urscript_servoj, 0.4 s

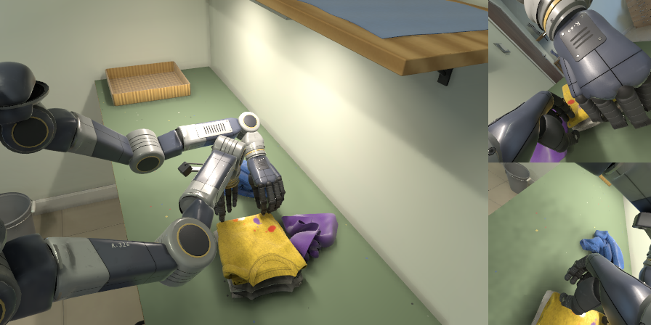R joints -24 69 -61 38 66 -71 -30, 483 207 856, -2 -26 -97, 8 96 -26, 25, tips 15 27 124, 21 66 125, 4 67 125, -13 67 121, -28 69 109. L joints 24 59 -24 31 74 -94 -97, 602 203 855, 3 -29 -96, -8 95 -29, 24, tips 15 -27 124, 21 -66 125, 4 -67 125, -13 -67 122, -28 -68 109. Torso joints 569. Base. Camera 308 -576 1563, 24 79 -56, 96 -28 1
servoj([-0.4221, 1.2126, -1.0676, 0.6690, 1.1470, -1.2388, -0.5279]) # right
rq_move(190) # right
set_thumb([0.015, 0.027, 0.124]) # right
set_index([0.021, 0.066, 0.125]) # right
set_middle([0.004, 0.067, 0.125]) # right
set_ring([-0.013, 0.067, 0.121]) # right
set_little([-0.028, 0.069, 0.109]) # right
servoj([0.4123, 1.0289, -0.4203, 0.5324, 1.2903, -1.6381, -1.6859]) # left
rq_move(191) # left
set_thumb([0.015, -0.027, 0.124]) # left
set_index([0.021, -0.066, 0.125]) # left
set_middle([0.004, -0.067, 0.125]) # left
set_ring([-0.013, -0.067, 0.122]) # left
set_little([-0.028, -0.068, 0.109]) # left
set_torso([0.569])
set_base([0.000, 0.000, 0.0000])

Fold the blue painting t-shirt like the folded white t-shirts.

servoj([-0.3574, 1.1986, -1.0558, 0.8494, 1.0916, -1.2245, -0.3278]) # right
servoj([0.4837, 1.0052, -0.4311, 0.7326, 1.2410, -1.6729, -1.5159]) # left
rq_move(192) # left
set_ring([-0.013, -0.067, 0.121]) # left
